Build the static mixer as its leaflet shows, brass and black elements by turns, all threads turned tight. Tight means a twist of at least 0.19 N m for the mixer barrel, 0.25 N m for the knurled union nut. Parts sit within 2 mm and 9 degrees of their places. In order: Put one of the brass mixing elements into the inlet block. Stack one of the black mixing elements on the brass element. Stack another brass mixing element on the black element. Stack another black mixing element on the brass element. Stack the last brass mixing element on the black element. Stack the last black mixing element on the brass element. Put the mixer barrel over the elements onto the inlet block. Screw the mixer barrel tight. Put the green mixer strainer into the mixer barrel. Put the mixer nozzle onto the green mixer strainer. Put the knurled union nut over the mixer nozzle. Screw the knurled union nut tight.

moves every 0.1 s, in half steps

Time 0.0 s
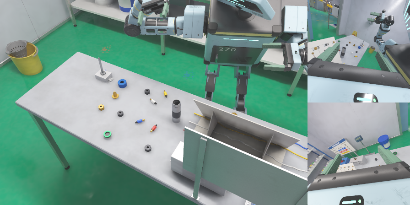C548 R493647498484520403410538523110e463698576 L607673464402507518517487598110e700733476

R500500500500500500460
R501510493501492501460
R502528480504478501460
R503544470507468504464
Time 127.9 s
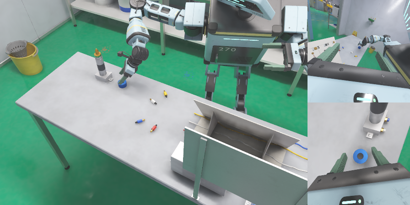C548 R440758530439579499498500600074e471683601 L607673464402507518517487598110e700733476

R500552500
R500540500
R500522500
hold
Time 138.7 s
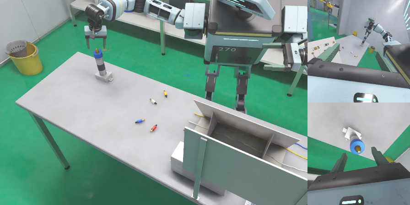C548 R411714549482598508406485470074e472675600 L607673464402507518517487598110e700733476

R500502500509398481500e493514490
R500504500506396481500
R500506500504394484500
R500506500504396487500
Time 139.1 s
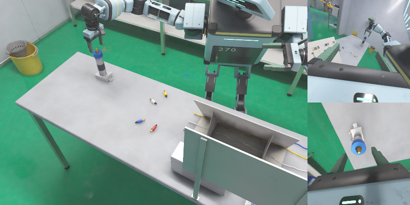C548 R411715549492600503454499411074e471677598 L607673464402507518517487598110e700733476

R500506500502400489500e493512490
R500506500500406492500
R500504500498420493500
R500504500500434494500
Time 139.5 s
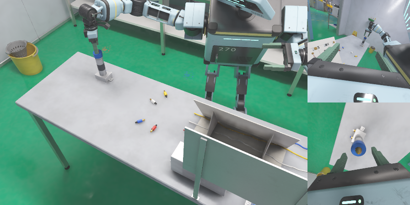C548 R411716549498600500521501402074e470679597 L607673464402507518517487598110e700733476

R500504500500452497500
R500504500499468499500
R500500500500484500500
hold
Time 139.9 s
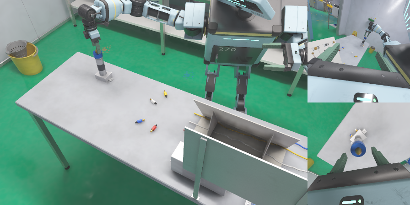C548 R411716549500600500546500411074e469679596 L607673464402507518517487598110e700733476

R500500500500500500500
hold
hold
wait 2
R499516501500500500494
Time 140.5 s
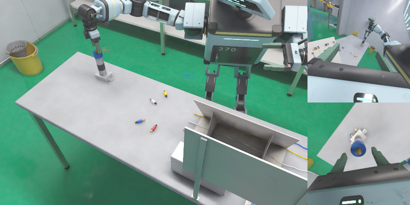C548 R411717549500600500547500411073e469679596 L607673464402507518517487598110e700733476

R497530500
R497540500
R499542501e500514508
R500536500e500510506
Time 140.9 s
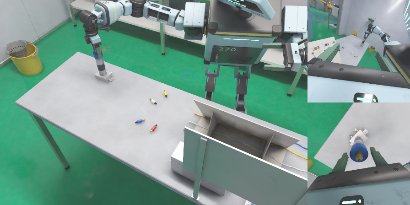C548 R411725549500600500547500412068e470681598 L607673464402507518517487598110e700733476

R500526500
R500514500
hold
hold
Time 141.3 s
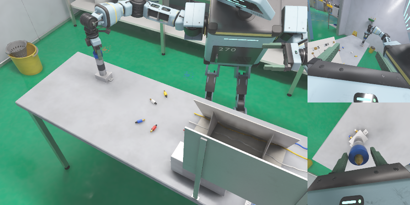C548 R411728549500600500547500412068e470681598 L607673464402507518517487598110e700733476

R500500500500500500473
hold
hold
hold
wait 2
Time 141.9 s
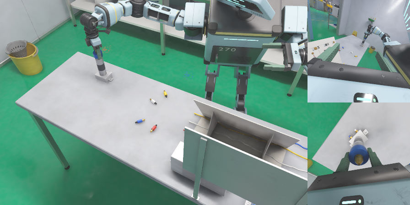C548 R411728549500600500547500412051e470681598 L607673464402507518517487598110e700733476

R500500500500526500500
R500500500500558500500
R500500500501586499500
R500500500501604499500e500502500
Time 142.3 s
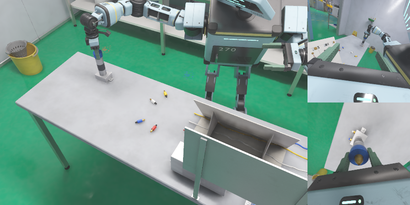C548 R411728549500600500510500400051e470680598 L607673464402507518517487598110e700733476

R500500500501612499500
R500500500501614499500
R500500500501614499500
R500500500501616499500e501496499
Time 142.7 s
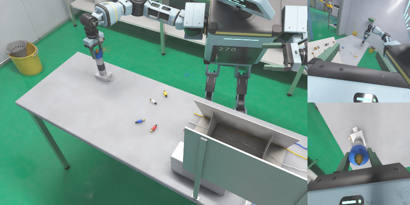C548 R411728549500600500431499428051e470679598 L607673464402507518517487598110e700733476

R500500500501616499500
R500500500500616497500
R500500500500616497500e498494496
R500500500501616496500
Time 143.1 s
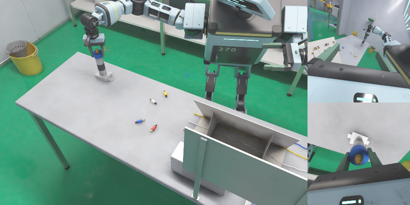C548 R411728549499600500400499507051e471678598 L607673464402507518517487598110e700733476

R500500500501616496500
R500500500500614497500e500496497
R500500500500616497500
R499500499500616497500
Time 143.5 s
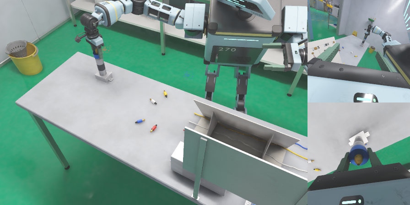C548 R411728549499600501441499581051e471676598 L607673464402507518517487598110e700733476

R499500499499616499500e501494499
R499500499499616499500
R499500499499614499500
R499500499499616499500e503492500
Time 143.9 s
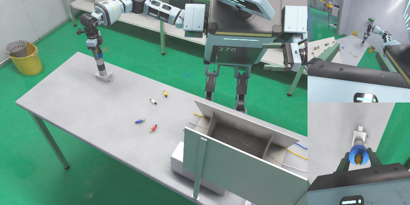C548 R411728549500600501524499597051e471674597 L607673464402507518517487598110e700733476

R499500499500614500500
R499500499500614500500
R499500499500614500500e503490497
R499500499500616500500
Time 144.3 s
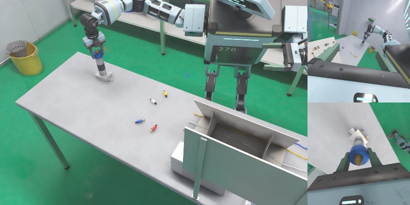C548 R411728549500600500590500544051e472672596 L607673464402507518517487598110e700733476

R499498499500616500500
R499498499500612500500e503486494
R499498499500594500500
R499498499499570499516
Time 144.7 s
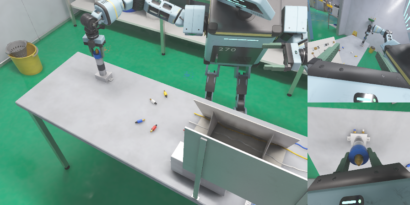C548 R411729549500600500594500465051e472669596 L607673464402507518517487598110e700733476

R499498499499538499500
R500500500501508499500
R501502501500476500500
R501502501500446500500
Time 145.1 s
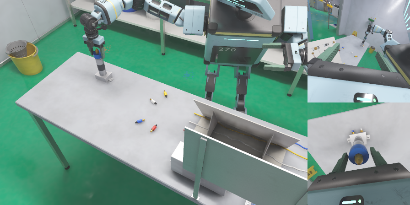C548 R410728549500600500590500457067e472668595 L607673464402507518517487598110e700733476

R500500500500416500500e497516506
R500500500500396500500
R500500500499386501500
R500500500500384503500e496518507
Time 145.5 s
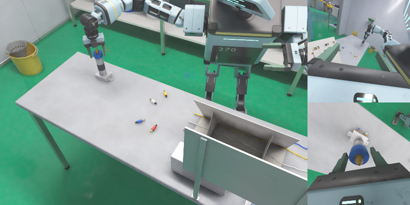C548 R410728549500600500596500529067e472671596 L607673464402507518517487598110e700733476

R500500500500386503500
R500500500500384500500
R501500501500384500500
R500500500499384501500
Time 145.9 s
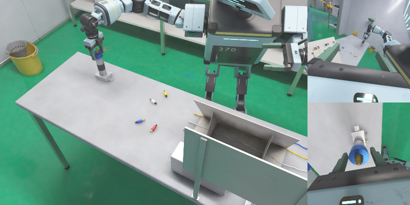C548 R411728549500600500539500592067e471674597 L607673464402507518517487598110e700733476

R500500500499386501500e497514503
R500500500499386501500
R500502500500384503500
R500500500501384501500
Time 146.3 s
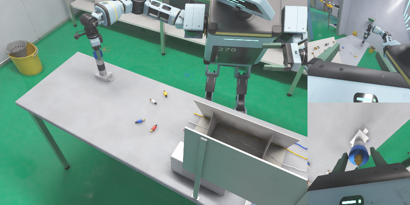C548 R411728549500600500454500589067e471676598 L607673464402507518517487598110e700733476

R500500500500384500500e496516502
R500500500499384501500
R500500500499386501500
R500500500500384500500
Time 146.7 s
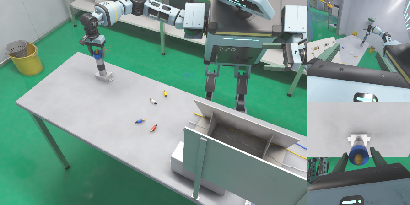C548 R411728549500600500402500521067e470678598 L607673464402507518517487598110e700733476

R500500500500386500500
R500500500499386501500e499510501
R500500500499386501500
R500500500500388500500
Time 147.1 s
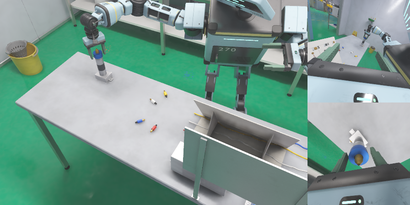C548 R411728549500600500421500439067e470679598 L607673464402507518517487598110e700733476

R500500500500406500500
R500500500500430500474
R500500500500462500500
hold
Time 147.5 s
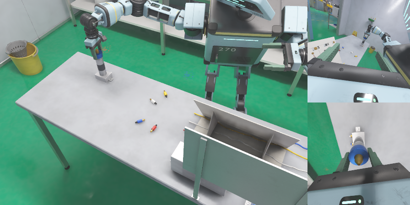C548 R411728549501600500463500407051e470680598 L607673464402507518517487598110e700733476

hold
R500500500500526500500e499506501
R500500500500558500500
R500500500500586500500
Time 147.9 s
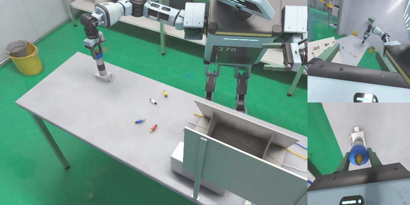C548 R411728549500600500445500416051e470680598 L607673464402507518517487598110e700733476

R500500500500606500500
R500500500501612499500e501496499
R500500500501616499500
R500500500501616499500
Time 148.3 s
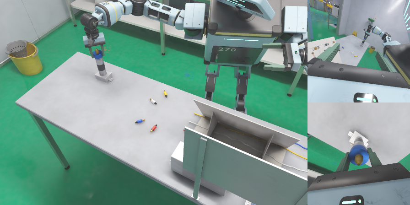C548 R411728549499600500401499484051e470678598 L607673464402507518517487598110e700733476

R500500500500616497500e500494497
R500500500500614497500
R500500500500616497500e498496496
R500500500500614497500
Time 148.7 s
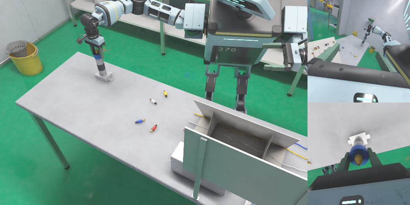C548 R411728549499600500425499566051e471677598 L607673464402507518517487598110e700733476

R500500500500616497500
R500500500500616497500e500496497
R500500500499616499500
R499500499499616499500
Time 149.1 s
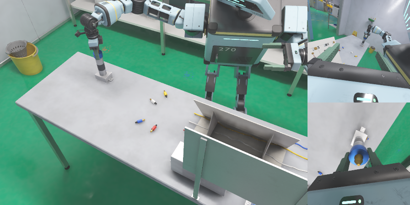C548 R411729549500600501503499600051e471675597 L607673464402507518517487598110e700733476

R499500499499616499500e503490497
R499500499499616499500
R499500499499614499500e503492500
R499500499500616500500
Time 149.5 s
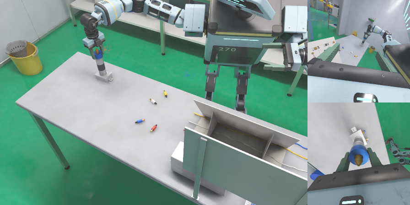C548 R411729549500600500578500562051e471672597 L607673464402507518517487598110e700733476

R499500499500618500500
R499500499500616500500e503488497
R499500499501612499500
R499500499501592499500
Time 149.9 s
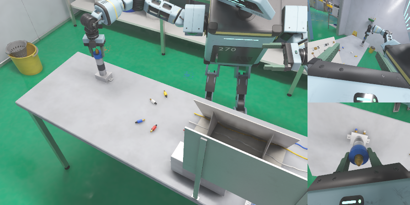C548 R411729550500600500598500480051e472669596 L607673464402507518517487598110e700733476

R499500499500568500516
R499500499499540499500
R501500499500510497500
R501500499500474500500
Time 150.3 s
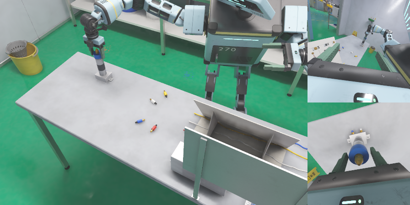C548 R410729549500600500586500450067e472668595 L607673464402507518517487598110e700733476

R500500500500444500500e499512504
R501500501500416500500
R500500500499396501500
R499500501499386501500e496518507
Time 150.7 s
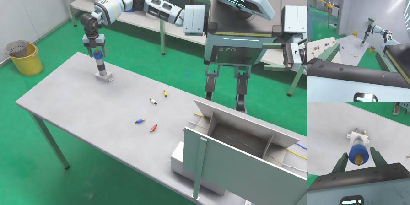C548 R411729549500600500600500506067e472670596 L607673464402507518517487598110e700733476

R500500500501384501500
R500502500501384501500
R500500500499386501500e497516506
R501500501499384501500
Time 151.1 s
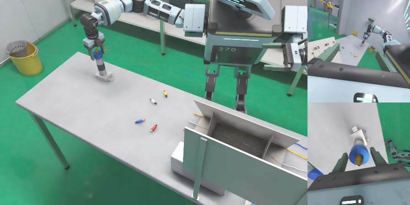C548 R410729549500600500559500581067e471674597 L607673464402507518517487598110e700733476

R501500501500384500500
R500500500500384500500
R499500499499386501500e497514503
R499500501499384501500
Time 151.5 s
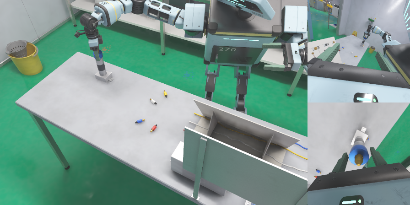C548 R411729549500600500476500597067e471676598 L607673464402507518517487598110e700733476

R500500500499384501500
R500500500500384503500
R500500500501384501500e499512501
R500500500500386500500
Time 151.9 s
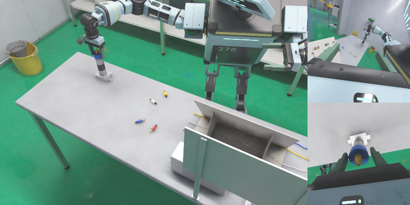C548 R411729549500600500410500543067e470678598 L607673464402507518517487598110e700733476

R500502500500386500500
R500500500499384501500
R500500500499384501500e499508501
R500500500500384500500
